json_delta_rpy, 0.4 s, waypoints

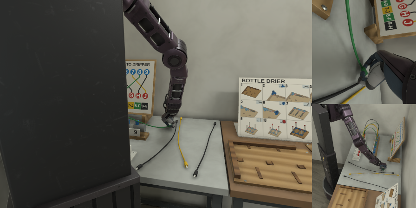R 294 -527 10, 3 -42 -91, 100 9 -1, 2, tips 14 28 90, 15 48 92, 5 37 53, -8 35 48, -18 34 43. Base. Camera -544 36 420, 84 -47 -27, -50 -87 -1

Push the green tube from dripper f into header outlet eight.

{"arm": {"position": {"x": 10.6, "y": 62.5, "z": 142.5}, "rotation": {"roll": 25.8, "pitch": -1.1, "yaw": -4.8}, "grip": 0.00, "thumb": {"thumb_x": 1.4, "thumb_y": 12.1, "thumb_z": -6.4}, "index": {"index_x": 3.3, "index_y": -12.9, "index_z": -8.8}, "middle": {"middle_x": 0.0, "middle_y": 0.0, "middle_z": -0.1}, "ring": {"ring_x": -0.1, "ring_y": 0.1, "ring_z": -0.3}, "little": {"little_x": 0.3, "little_y": 0.0, "little_z": 0.0}}}
